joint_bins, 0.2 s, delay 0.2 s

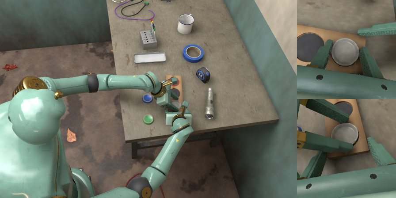R joints 80 -2 -57 47 -116 61 -57, 690 117 20, 26 74 -62, 95 -33 1, 80. L joints 63 23 -37 89 63 -90 -139, 701 150 30, 61 -25 -75, -37 -93 1, 54. Torso joints 201. Camera 312 -430 1142, 21 49 -85, 94 -33 4

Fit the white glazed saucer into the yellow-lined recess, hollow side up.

128 128 128 128 128 128 128 162 128 128 128 128 127 129 127 148 128
